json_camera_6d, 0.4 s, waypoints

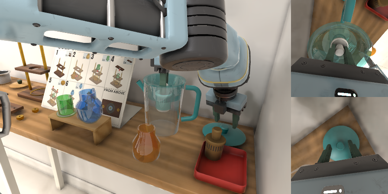R 276 82 683, 26 75 61, 70 29 -65, 53. L 63 -30 685, 0 92 39, -26 38 -89, 26. Base. Camera 412, 0 -91 -41
{"right": {"position": [0.276, 0.082, 0.683], "rotation": [0.664, -0.595, 0.453, 0.702, 0.286, -0.653], "gripper": 0.053}, "left": {"position": [0.063, -0.030, 0.685], "rotation": [0.966, 0.099, -0.237, -0.257, 0.380, -0.888], "gripper": 0.026}, "base": [0.000, 0.000, 0.000]}

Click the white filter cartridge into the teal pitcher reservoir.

{"right": {"position": [0.276, 0.107, 0.695], "rotation": [0.662, -0.597, 0.453, 0.702, 0.285, -0.652], "gripper": 0.053}, "left": {"position": [0.063, -0.028, 0.686], "rotation": [0.966, 0.099, -0.237, -0.257, 0.380, -0.888], "gripper": 0.000}, "base": [0.000, 0.000, 0.000]}
